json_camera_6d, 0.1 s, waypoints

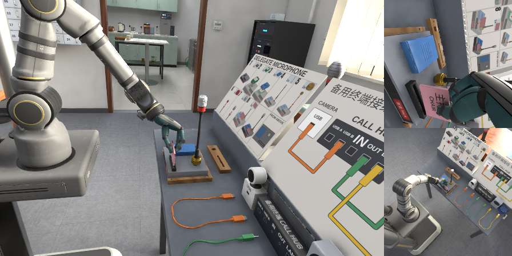R -58 68 727, 7 99 -14, 97 -4 22, 0, tips 13 32 104, 20 44 105, 6 45 105. Base. Camera 1266, 8 -90 -42
{"arm": {"position": [-0.058, 0.068, 0.727], "rotation": [-0.212, 0.153, 0.965, 0.975, -0.037, 0.220], "gripper": 0.000, "thumb": [0.013, 0.032, 0.104], "index": [0.020, 0.044, 0.105], "middle": [0.006, 0.045, 0.105]}, "base": [0.000, 0.000, 0.000]}

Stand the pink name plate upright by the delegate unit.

{"arm": {"position": [-0.059, 0.077, 0.728], "rotation": [-0.207, 0.148, 0.967, 0.975, -0.050, 0.217], "gripper": 0.000, "thumb": [0.014, 0.041, 0.100], "index": [0.019, 0.040, 0.103], "middle": [0.005, 0.041, 0.103]}, "base": [0.001, 0.001, -0.001]}
